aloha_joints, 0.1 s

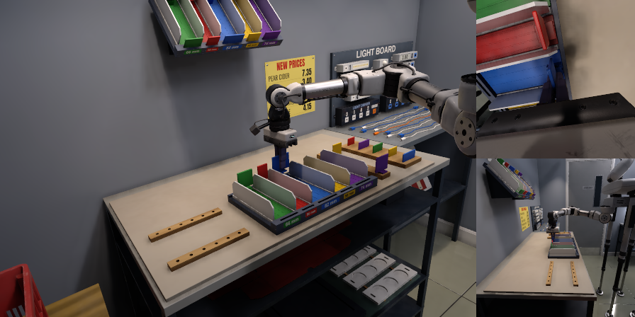R joints 34 99 -91 99 -82 88 -26, 740 141 90, 0 0 -100, 100 2 0, 4. Torso joints 637. Base. Camera -8 740 484, 81 -47 -36, -53 -84 -9
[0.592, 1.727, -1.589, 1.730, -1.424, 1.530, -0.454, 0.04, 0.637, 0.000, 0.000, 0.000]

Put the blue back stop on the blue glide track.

[0.592, 1.720, -1.598, 1.732, -1.433, 1.522, -0.452, 0.00, 0.637, 0.000, 0.000, 0.000]
